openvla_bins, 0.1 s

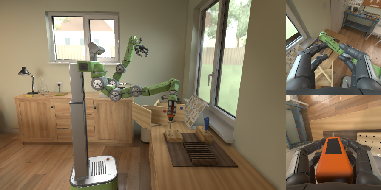R 211 145 1222, -15 92 -36, 3 36 93, 35, tips 18 -25 145, 18 25 145, -18 26 146, -18 -24 145. L 12 -367 1464, 42 67 -61, -86 9 -50, 30, tips 18 22 147, 18 -23 147, -18 -23 146, -18 23 146. Base. Camera 1362, 1 -98 -20

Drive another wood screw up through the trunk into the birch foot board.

122 130 116 115 132 130 40 128 128 128 128 128 128 128 128 128 128 128 128 128 128 128 128 128 128 61 128 128 128 128 128 128 128 128 128 128 128 128 128 128 128
